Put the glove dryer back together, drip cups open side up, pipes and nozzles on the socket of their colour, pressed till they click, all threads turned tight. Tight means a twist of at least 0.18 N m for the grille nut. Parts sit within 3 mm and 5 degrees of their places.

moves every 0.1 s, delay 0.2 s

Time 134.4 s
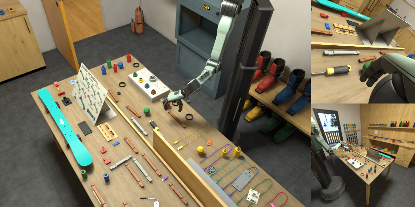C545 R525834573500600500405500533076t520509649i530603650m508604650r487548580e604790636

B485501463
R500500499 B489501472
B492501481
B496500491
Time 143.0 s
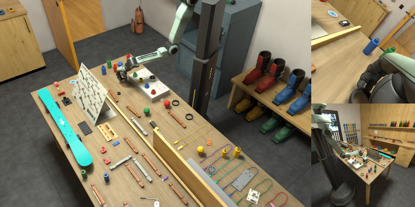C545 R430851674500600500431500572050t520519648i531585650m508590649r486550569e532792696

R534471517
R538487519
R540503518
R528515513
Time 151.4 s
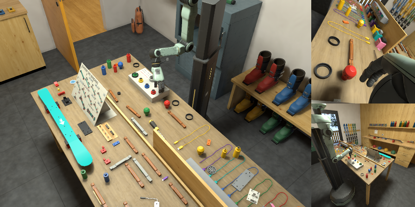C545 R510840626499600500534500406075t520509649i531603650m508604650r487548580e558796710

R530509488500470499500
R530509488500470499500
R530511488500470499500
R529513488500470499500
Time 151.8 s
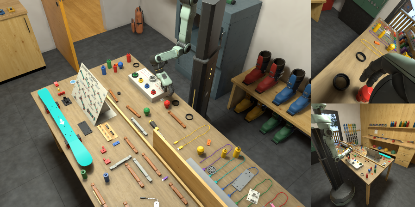C545 R521843622499600500569501428075t520509649i531603650m508604650r487548580e552796704

R526518490500473499500
R521526492500478499500
R514530494500485499500
R506528497500493499500
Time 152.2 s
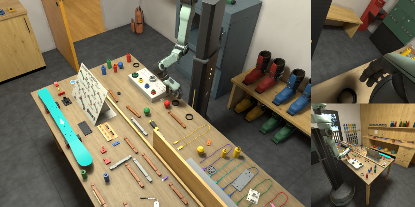C545 R533851617499600500593501463075t520509649i531603650m508604650r487548580e548795695

R502519500
R501508501
hold
hold
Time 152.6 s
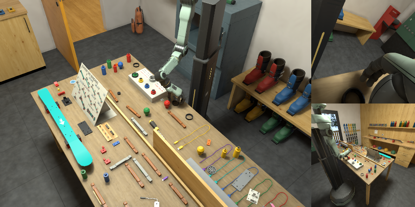C545 R536861616500600500596500473075t520509649i531603650m508604650r487548580e547795693

hold
hold
R500505500
R501511502
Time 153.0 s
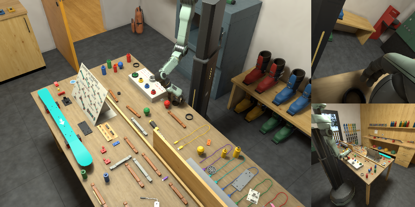C545 R536861616500600500596500473075t520509649i531603650m508604650r487548580e548795693

R502512502
R501509500
R500505500
hold
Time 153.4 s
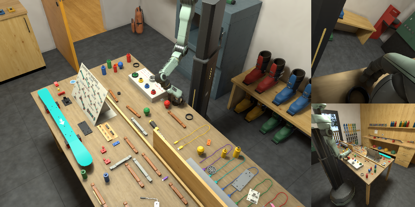C545 R537866616500600500596500473075t520509649i531603650m508604650r487548580e547795693

R500500500
hold
Rt500504500i500498500m500498500
Rt500507500i500495500m500495500
Ri500495500
Rt500505500i500495500m500495500
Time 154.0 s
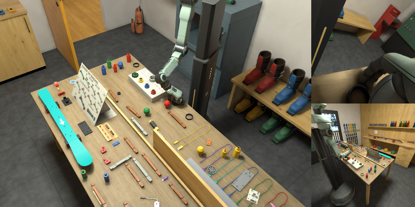C545 R537866616500600500596500473070t520512649i531601650m508602650r487548580e547795693

Rt500504500i500495500m500495500
Ri500495500m500495500
Rt500503500i500495500m500495500
Rt500504500i500495500m500495500
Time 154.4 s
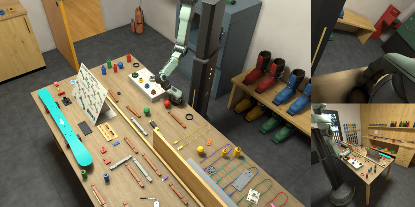C545 R537866616500600500596500473058t520518649i531595650m508595650r487548580e547795693

Ri500495500m500495500
Rt500499500i500499500m500495500
Rt500503500i500499500m500499500
Rt500508499i500498499m500499499r500500497
Rt500510499i500497499r500500496
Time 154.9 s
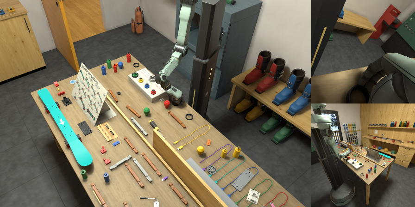C545 R537866616500600500596500473053t520518649i531591650m508590650r487548580e547795693

Ri499496499m500497499
Ri499495500m500496500r500500496
hold
Rt501507499m500496499r500500497
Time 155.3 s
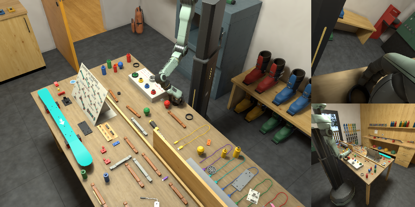C545 R537866616500600500596500473051t519520649i531591650m508591650r487548575e547795693

R500498500r500501497
R500488500
R500476500r500501497
R498463501500501500500
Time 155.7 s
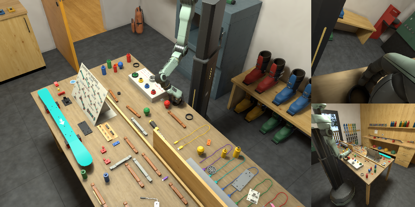C545 R537863616500600500596500473051t520520648i531590650m508590649r487549571e548795693

R493455502500504500500r500501497
R479459504500511500500
R464468506501518500500
R454480509501523499500r500502499
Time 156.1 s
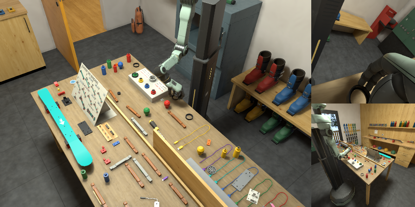C545 R532846617500600499594500465051t520520648i531590650m508590649r487550568e548795695

R449489511500527500500
R448493515501528500500
R448494518501527500500
R450494520500527501500
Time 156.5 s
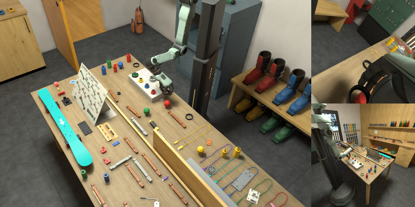C545 R511840622501600500573499432051t520520648i531590650m508590649r487552567e546795698

R454497519501525501500
R469508513501516501500
R486517506501507502500
R496513502
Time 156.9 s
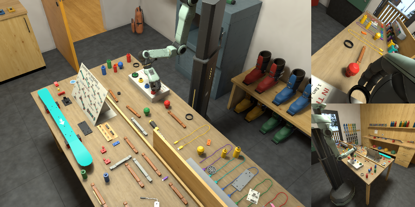C545 R492839630501600500546499411051t520520648i531590650m508590649r487552567e544795701

R499505501500501501500
hold
R500500500
hold
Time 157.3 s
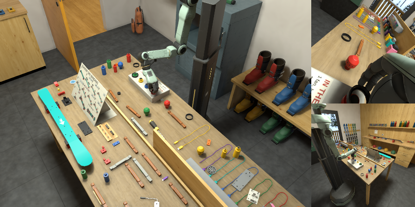C545 R491843630500600500544500410051t520520648i531590650m508590649r487552567e545795701

hold
R501500500
R501502501
R501509501
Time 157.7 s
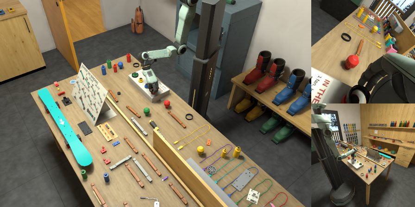C545 R491843630500600500544500410051t520520648i531590650m508590649r487552567e545795701

R500516500
R500519500
R500517500
R500510500
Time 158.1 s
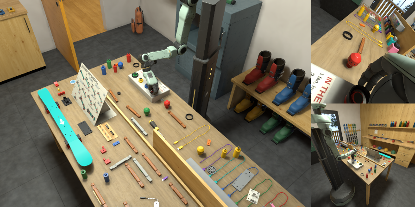C545 R491849630500600500544500410051t520520648i531590650m508590649r487552567e545796702

hold
hold
R501497500
R501492500
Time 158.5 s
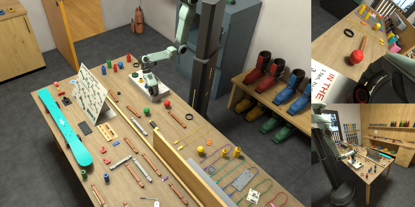C545 R491851630500600500544500410051t520519648i531590650m508590649r487552567e545796702

R501488500
R500486501
R500486500
R500487500
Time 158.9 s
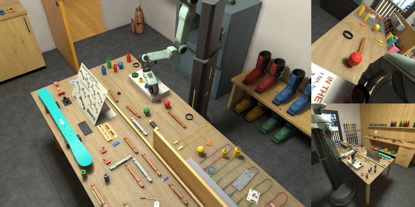C545 R492846630500600500544500410051t520519648i531590650m508590649r487552567e546796702

R500493500
hold
R500500500
hold
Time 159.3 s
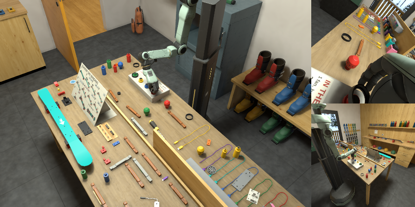C545 R492843630500600500544500410051t520519648i531590650m508590649r487552567e545796702

hold
R500500501498503503500
R501500501495506507500
R503501502492509510500
R504501503491511512500
R504500502492511512500
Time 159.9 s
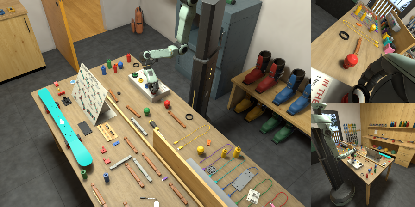C545 R491843630493600495538498408051t520519648i531590650m508590649r487552567e553796707

R502500501494508510500
R501501500497504505500
R500500500
hold
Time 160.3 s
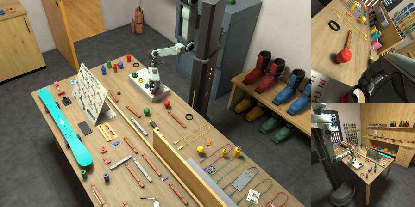C545 R492843631476596487525494403051t520519648i531590650m508590649r487552567e564796714

hold
hold
R503500502
R504500504
